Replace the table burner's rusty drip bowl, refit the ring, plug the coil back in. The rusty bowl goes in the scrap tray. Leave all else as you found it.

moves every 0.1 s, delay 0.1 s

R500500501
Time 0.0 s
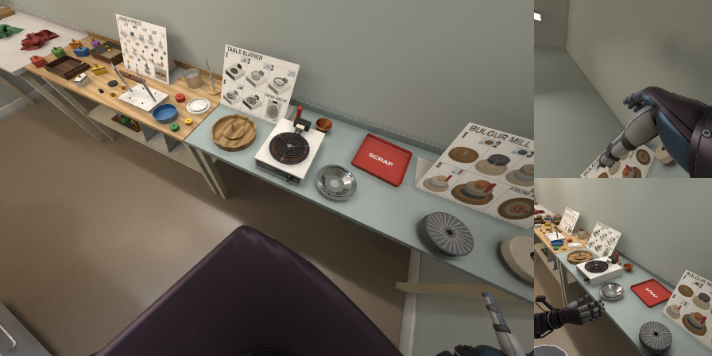C560 R614594238541484590581461456081t513490603i518589604m503590605r489590602l476588586e527612168 E546561

E492499
E471495
E440490
E406485
E377480
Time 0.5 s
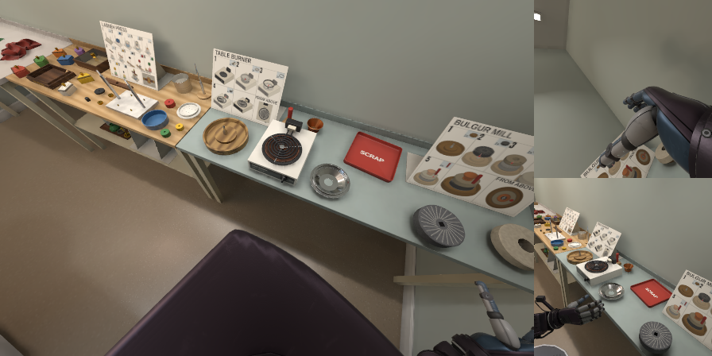C558 R613594253529484594586461467081t513490603i518589604m503590605r489590602l476588586e536612172 E538559

E355477
E343475
E343475
E354477
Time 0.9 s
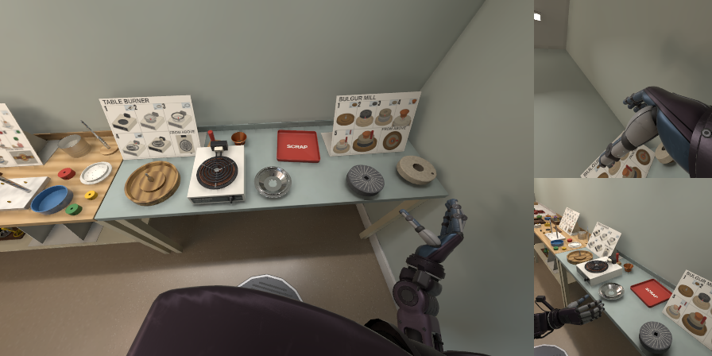C553 R584596311471484594590461521081t513490603i518589604m503590605r489590602l476588586e566614201 E504554

E376480
E405485
E441491
hold
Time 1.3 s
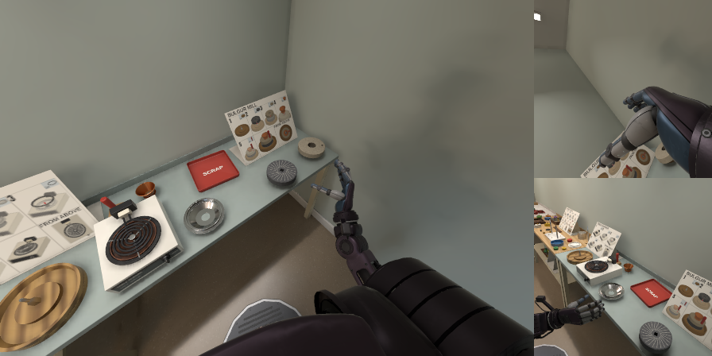C548 R536597341429484568568461562081t513490603i518589604m503590605r489590602l476588586e574615236 E475549

hold
hold
hold
hold
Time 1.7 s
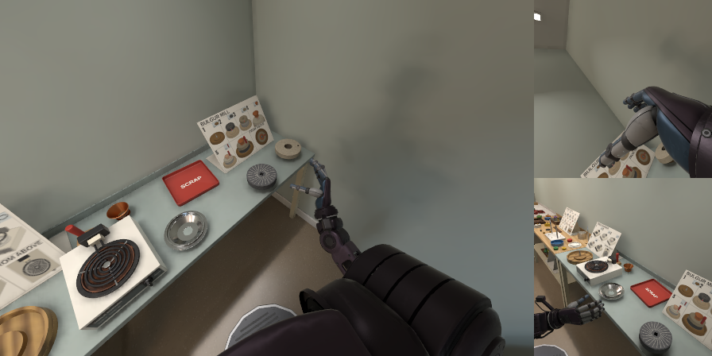C548 R529597343424484563564461567081t513490603i518589604m503590605r489590602l476588586e574615241 E471549

hold
R498500500
R498503500e500503500
R498510500e500510500
R499519500e501518500
R499526500e502522501
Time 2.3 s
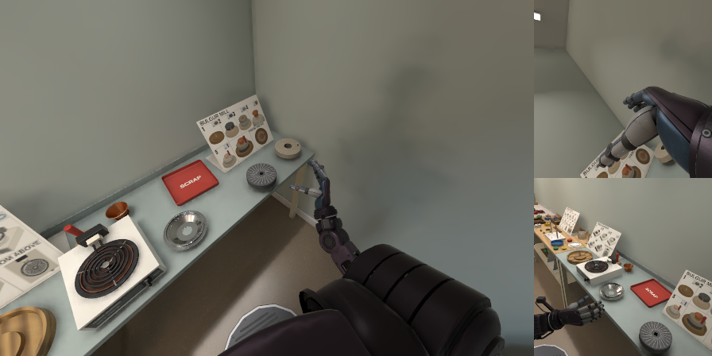C548 R528597343424484563564461567081t513490603i518589604m503590605r489590602l476588586e574615241 E471549

R499530500e504523502
R499529500e503523502
R499526500e501524501
R498523500e500524500
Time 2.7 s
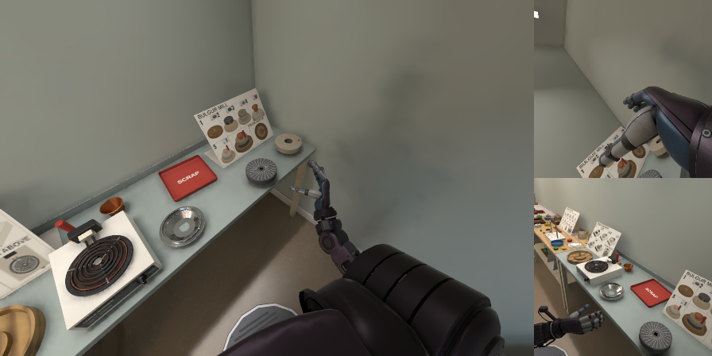C548 R529599343424484563564461567081t513490603i518589604m503590605r489590602l476588586e574615241 E471549

R498522500e500524500
R498523500e500524500
R499523500e500524500
R499521500e499524500
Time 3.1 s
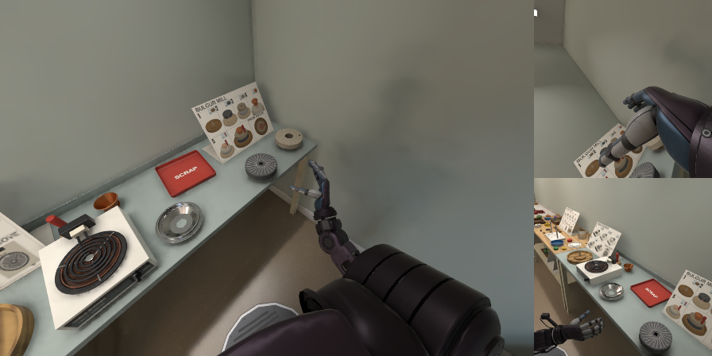C548 R528599343424484563564461567081t513490603i518589604m503590605r489590602l476588586e574615241 E471549

R499516500e498524499
hold
hold
hold
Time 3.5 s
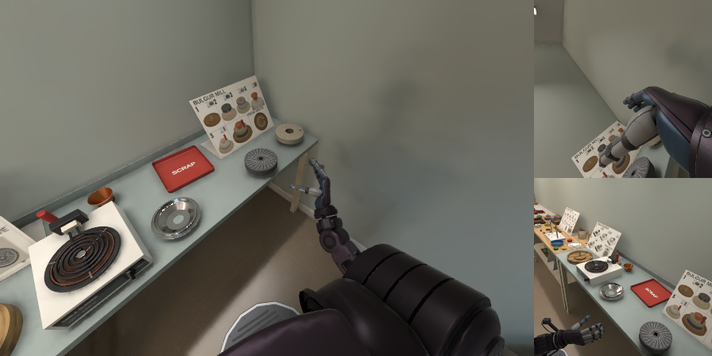C548 R528597343424484563564461567081t513490603i518589604m503590605r489590602l476588586e574615241 E471549

hold
hold
hold
R497501501500499500500
R493501504499497501500
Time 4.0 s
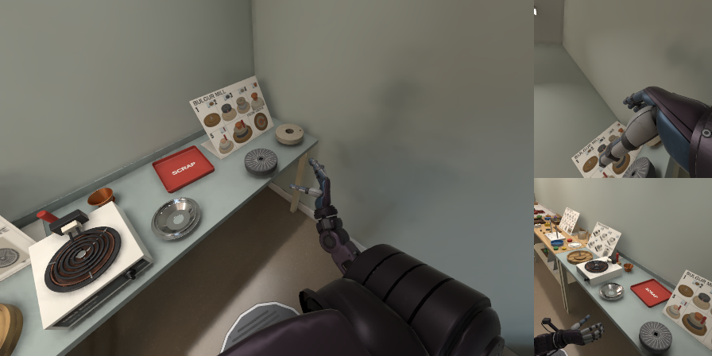C548 R528597343424484563563461567081t513490603i518589604m503590605r489590602l476588586e574615241 E471549

R487501507498494503500
R480502511496491504500
R473502514495488506500e497506524
R466502517493485506500e496506530
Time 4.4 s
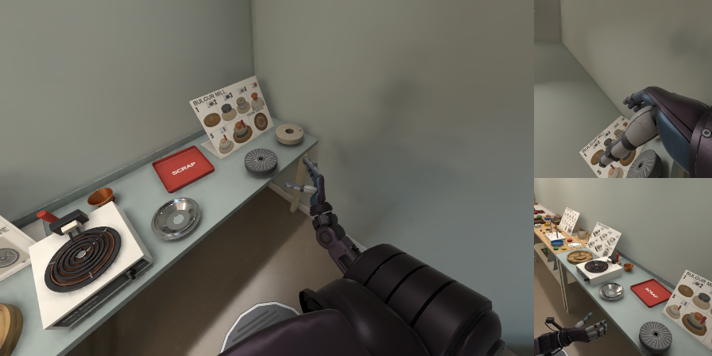C548 R522598346419482555558467574081t513490603i518589604m503590605r489590602l476588586e574616247 E471549

R460502520492481507500e496505537
R456501522490479506500e497502544
R453500523488477506500e497499549
R451499524486477504500
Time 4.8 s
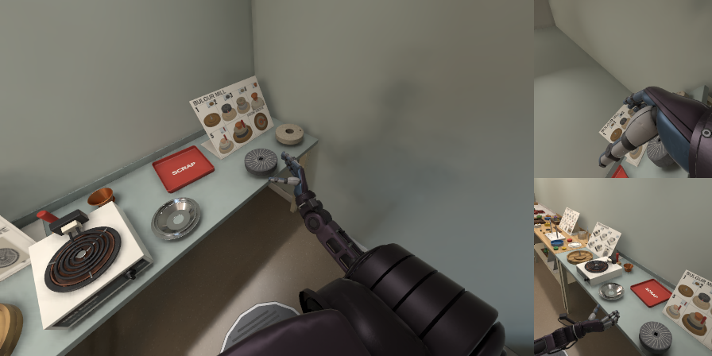C548 R506598354409479535539481590081t513490603i518589604m503590605r489590602l476588586e572618262 E471549

R451499525484476502500
R453498526482477499500
R459498529480478496500e499477561
R466497531478481493500e498471561
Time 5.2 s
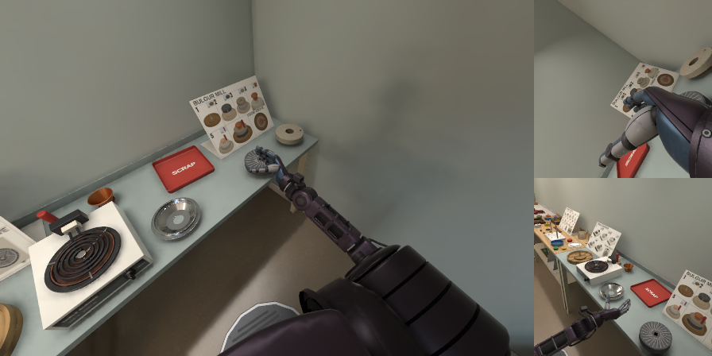C548 R488597363402483511510503599081t513490603i518589604m503590605r489590602l476588586e571613284 E471549

R475497534478486490500e501463559
R483496534478490487500e500460553
R489495533479494485500e500456549
R493496529481497483500e499455543
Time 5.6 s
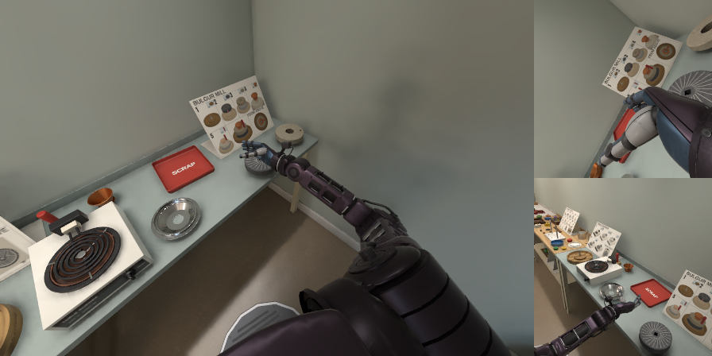C548 R481597375400498498497531595081t513490603i518589604m503590605r489590602l476588586e571599304 E471549

R493498523485498480500e497455538
R492501515490498477500e494457533
R492504510495498475500e493459528
R496506507498499474500e493459524
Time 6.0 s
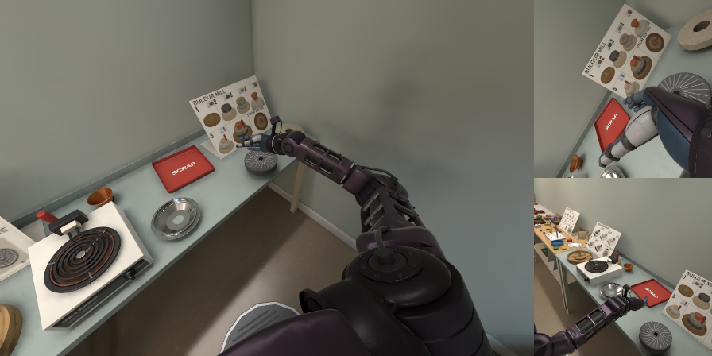C548 R478598382403524494505545589081t513490603i518589604m503590605r489590602l476588586e569583317 E471549

R503506508500500474500e494460520
R513504511501502474500e496460516
R522502515502505474500e497461513
R530499518503508475500e499461510
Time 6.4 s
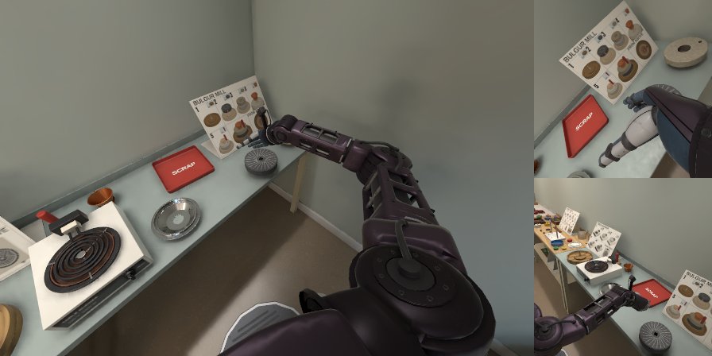C548 R483601386416554496522540589081t513490603i518589604m503590605r489590602l476588586e567568324 E471549

R536496520504510476500e501465506
R541492520504511478500e503467503
R544490519504511479500e504469501
R545488518505511481500e505471500
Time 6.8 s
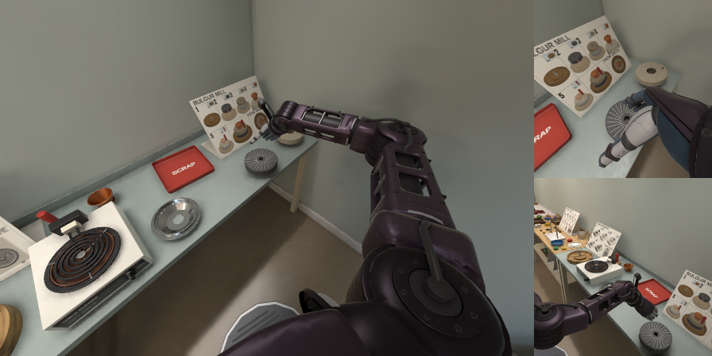C548 R498600394436576509543526586081t513490603i518589604m503590605r489590602l476588586e568555325 E471549

R544487516505511483500
R542486514505511485500
R538487511504510487500
R534487509504509488500e502479497
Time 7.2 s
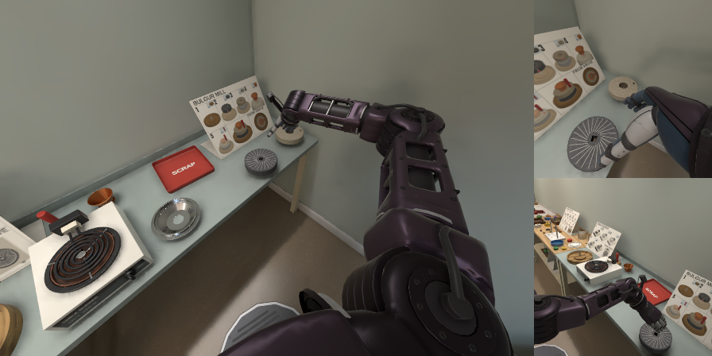C548 R515596401454586522559511580081t513490603i518589604m503590605r489590602l476588586e570550324 E471549

R528488506503508490500e500472498
R524489505503506492500e502479497
R517492502502505495500e502490498
R512495502501503496500e502495498
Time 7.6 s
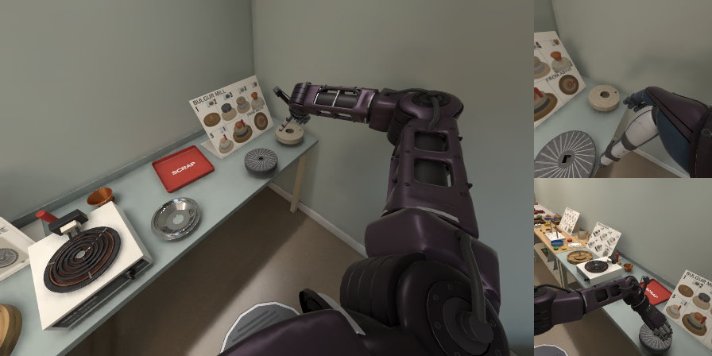C548 R525592403466590528566502575081t513490603i518589604m503590605r489590602l476588586e571542324 E471549

R505497500501502498500
R501498499
hold
hold
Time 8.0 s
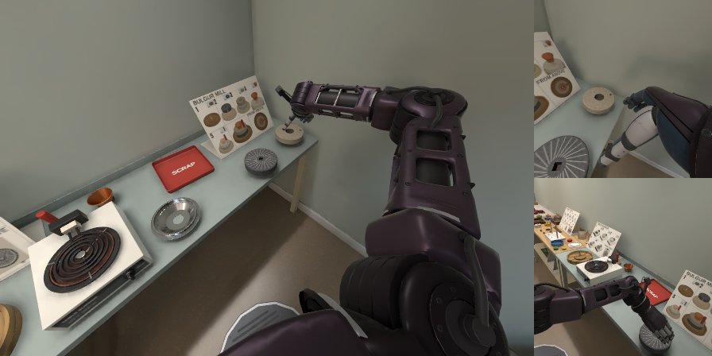C548 R527591403468590530567500574081t513490603i518589604m503590605r489590602l476588586e571541323 E471549

hold
hold
hold
R499499498
hold
R499499498
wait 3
B500504501
B500511503
B501519506
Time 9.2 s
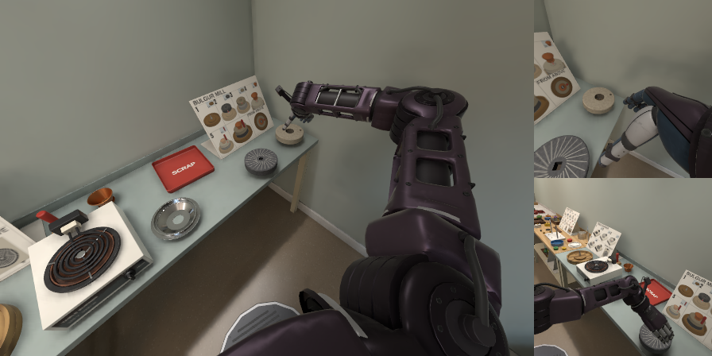C548 R526591403467590529567500574081t513490603i518589604m503590605r489590602l476588586e569541323 E471549

B501526508
B502534511
B502541513
B502547515
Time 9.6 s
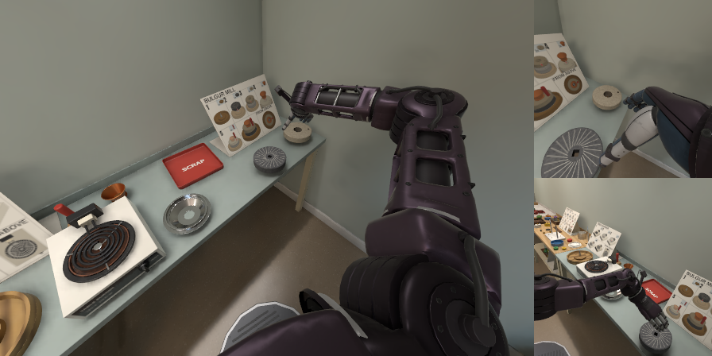C548 R526591403467590530567500574081t513490603i518589604m503590605r489590602l476588586e567541322 E471549

B501553516
B502558518
B502563519
B502568520
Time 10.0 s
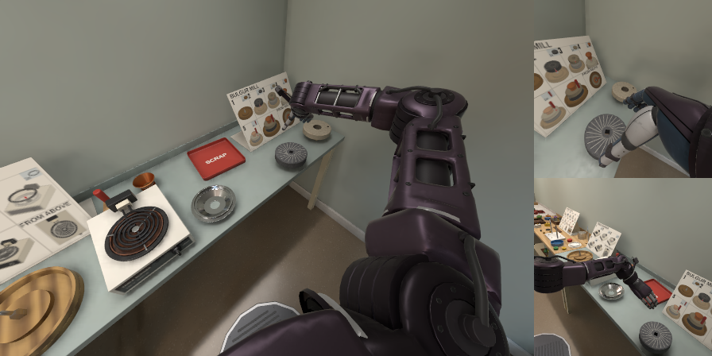C548 R526591403468590530567500574081t513490603i518589604m503590605r489590602l476588586e566541322 E471549

B502571521
B502573523
B502574523
B502577524
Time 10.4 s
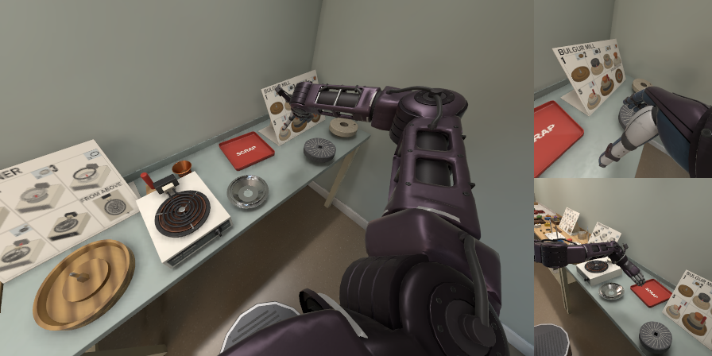C548 R527591403468590530567500574081t513490603i518589604m503590605r489590602l476588586e566541322 E471549

B502576523
B502575523
B502575523
B502573523
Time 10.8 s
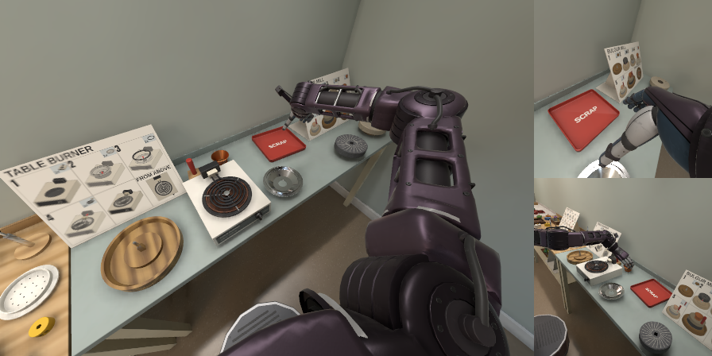C548 R527591403468590530567500574081t513490603i518589604m503590605r489590602l476588586e567541322 E471549

B502570522
B502566520
B502561519
B502557517
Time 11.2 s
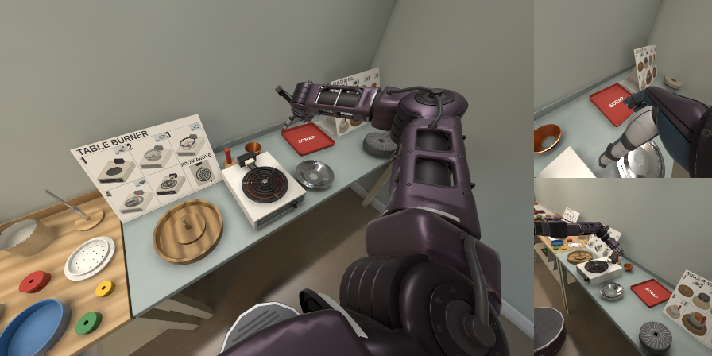C548 R527591403468590530567500574081t513490603i518589604m503590605r489590602l476588586e568541323 E471549

B502551516
B502545514
B501539512
B501532510
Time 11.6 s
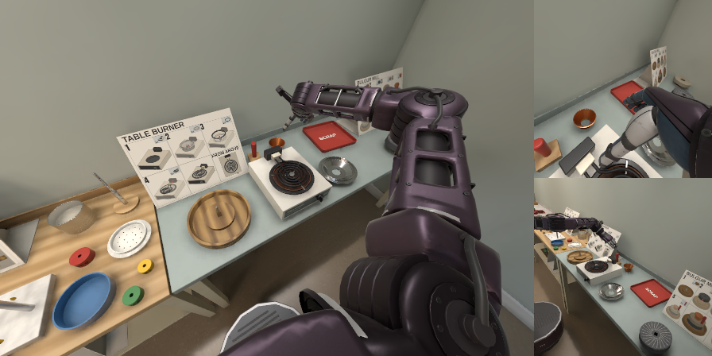C548 R527591403468590530567500574081t513490603i518589604m503590605r489590602l476588586e570541323 E471549

B501525508
B501517505
B500509502
R500499499
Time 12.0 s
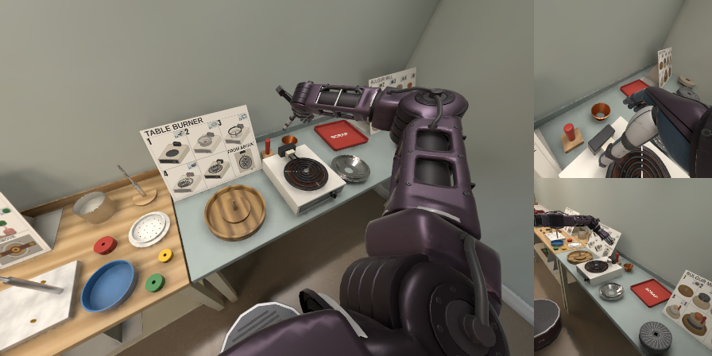C548 R527591403468590530567500574081t513490603i518589604m503590605r489590602l476588586e572541323 E471549

hold
hold
hold
hold
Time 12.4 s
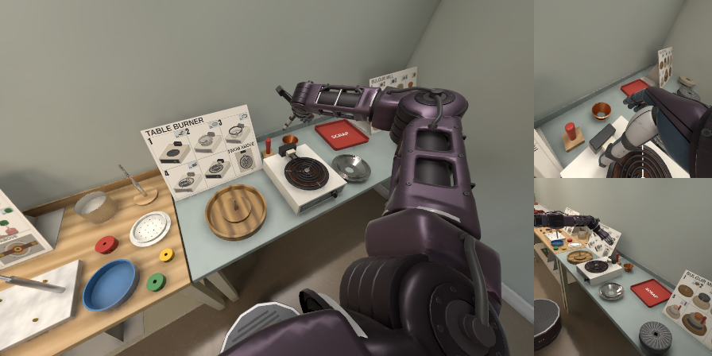C548 R527591403468590530567500574081t513490603i518589604m503590605r489590602l476588586e571541323 E471549

R499505499500502500500t500511501i500489501m500488500r500488500l500491504
R501514499500505500500t500509502i500495501m500497500r500494500l500496502
R502525499500510500500t500502501m500497500r500497500l500498501
R501534499500513500500t500504500i500496500m500495500r500496500l500497502
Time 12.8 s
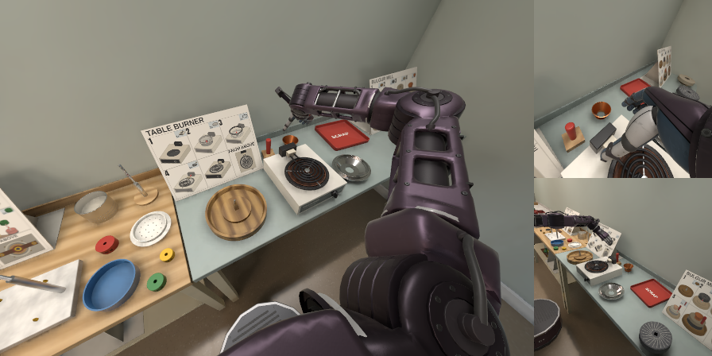C548 R527594403469590531570500571072t513498605i518582606m503583605r490582602l476582588e569543324 E471549

R501542500500516500500t500515501i500491501m500494500
R501547500500518500500t500503500i500496500m500496500r500496500l500501500e475517512
R502547500500517499500t500501500i500499500m500499500r500498500l500498501
R502544499500513499500t501514499i500492500m500494500
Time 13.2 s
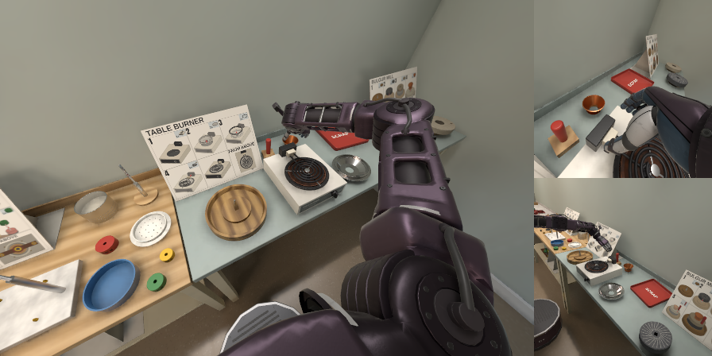C548 R528610404476590536584500555061t513504606i518577606m503579605r490579602l476582589e561549328 E471549

R501534499500508500500t500498499i500501500m500499500
R500525498t500509500i500495500m500496500
R500512498t499490499i500505499m500502500
hold
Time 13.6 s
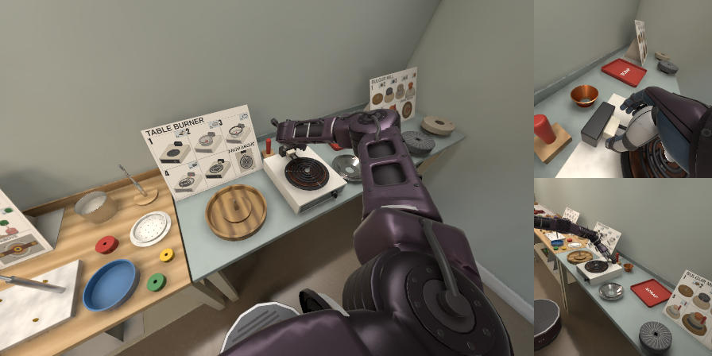C548 R529623404480590538589500546054t513509605i518574606m503576605r490578602l476579590e557555330 E471549

R499499499t500492499
hold
hold
hold
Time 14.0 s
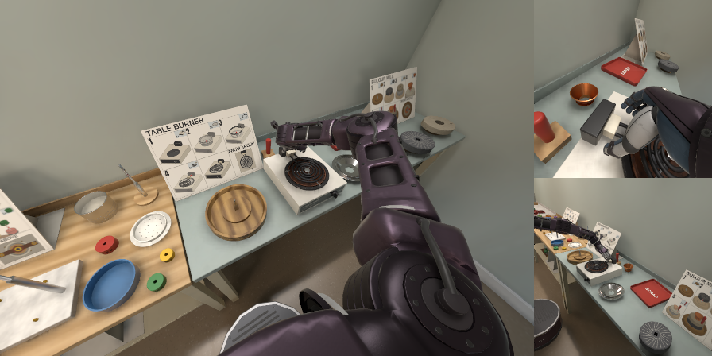C548 R528623404479590538589500546064t513501604i518577605m503578605r490578602l476579590e557555330 E471549

hold
R501501501499500498500t500506501i500497501m500499500r500497500l501497501
R501503505496500497500t501519500i500490501m500495500
R502507508493500496500t500508501i500495501m500498500
R502509510492500495500t501520497i500489499m500494499
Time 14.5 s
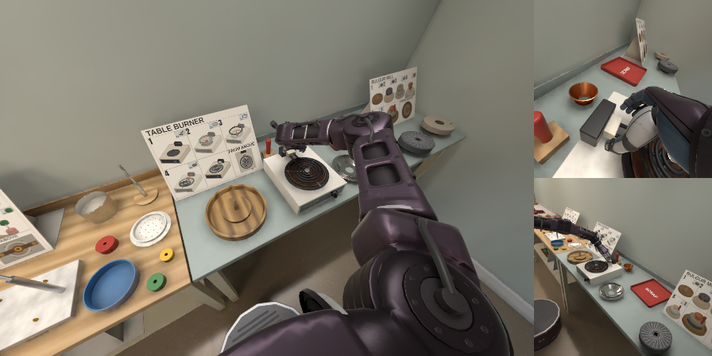C548 R529625406482592534589500547047t513513605i518571606m503574605r490575602l477576591e553556331 E471549

R502512508493500496500t500491499i500504499m500500499
R500514506496500497500i500504499m500501500
R500515502m500502501
R500513500
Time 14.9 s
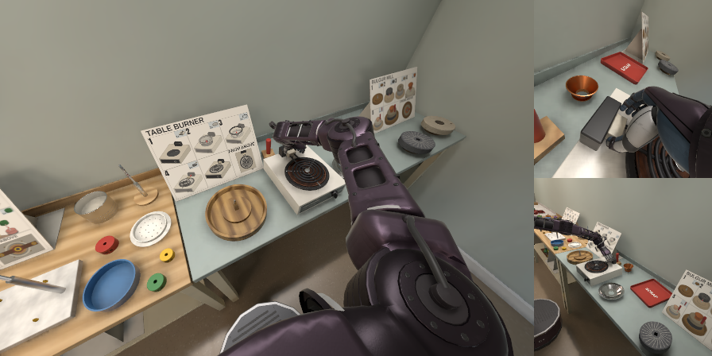C548 R530630408486595528589500546055t513506604i517573605m503575605r490575602l477576591e547560332 E471549

R500508499500500500500i500501500
Ri500501500
hold
Ri501501500
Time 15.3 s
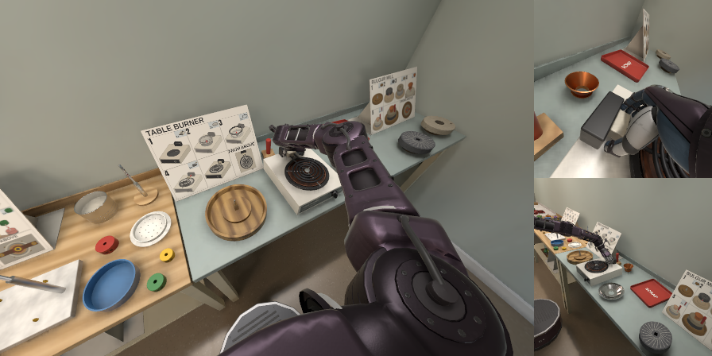C548 R530633408486595528589500546058t513504604i517574605m503574606r490575602l477576591e546562332 E471549

hold
Rt500507500i500494500m500495499r500495500l500494500
hold
Rm500495499l500495500
Rt500505500i500495500m500495500r500495500l500495500
Rt499504500i500495500m500495500r500495500l500494500
